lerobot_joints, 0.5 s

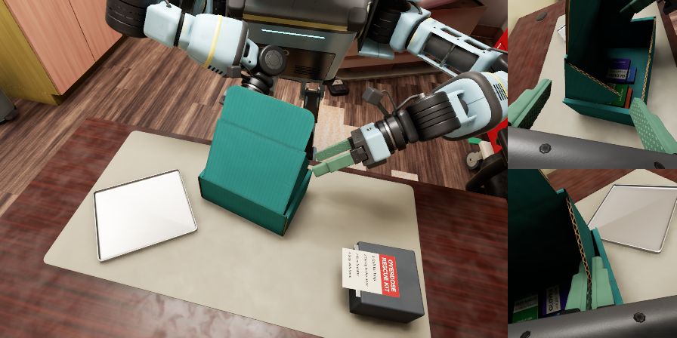R joints 146 18 -110 126 -130 104 132, 530 -102 125, 81 -29 -51, -38 -92 -7, 2. L joints 125 52 -82 103 -61 45 -72, 583 107 169, 23 -81 -53, -84 11 -53, 93. Torso joints 256. Base. Camera 983 32 626, -61 -9 -79, -19 98 3
{"right_j1.pos": 145.9, "right_j2.pos": 17.8, "right_j3.pos": -110.3, "right_j4.pos": 126.0, "right_j5.pos": -129.9, "right_j6.pos": 104.2, "right_j7.pos": 131.7, "right_grip.pos": 2, "left_j1.pos": 124.8, "left_j2.pos": 51.6, "left_j3.pos": -81.8, "left_j4.pos": 102.6, "left_j5.pos": -61.3, "left_j6.pos": 44.9, "left_j7.pos": -72.2, "left_grip.pos": 84, "t1.pos": 256.2, "forward.pos": 0.0, "left.pos": 0.0, "turn_left.pos": 0.0}

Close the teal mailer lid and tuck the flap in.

{"right_j1.pos": 145.9, "right_j2.pos": 17.8, "right_j3.pos": -110.3, "right_j4.pos": 126.1, "right_j5.pos": -130.1, "right_j6.pos": 104.3, "right_j7.pos": 131.8, "right_grip.pos": 4, "left_j1.pos": 123.0, "left_j2.pos": 46.5, "left_j3.pos": -80.4, "left_j4.pos": 97.9, "left_j5.pos": -60.1, "left_j6.pos": 49.3, "left_j7.pos": -81.2, "left_grip.pos": 84, "t1.pos": 256.2, "forward.pos": 0.0, "left.pos": -0.1, "turn_left.pos": 0.0}
